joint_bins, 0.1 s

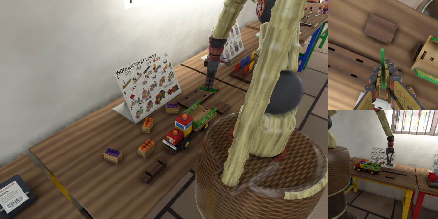R joints 30 33 33 82 1 30 -72, 558 -300 146, 2 -1 -100, -67 74 -2, 6. Torso joints 387. Base. Camera -237 570 871, 64 -46 -62, -55 -83 4

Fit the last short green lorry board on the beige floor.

126 117 133 141 128 122 151 0 128 128 128 128
